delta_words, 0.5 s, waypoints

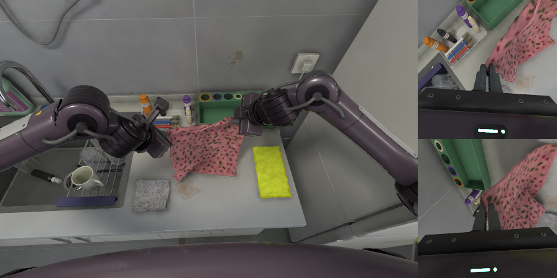R 82 487 403, -35 79 49, -11 49 -87, 4. L -133 484 338, 16 81 57, 71 31 -63, 4. Base. Camera 722, 0 83 56, 100 0 0

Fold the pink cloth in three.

R right 17 up 32 away 10 tipaway 4 cw 3 tipleft 1 open 2 L right 7 up 29 away 32 tipaway 6 cw 11 tipleft 12 open 2 B500500500
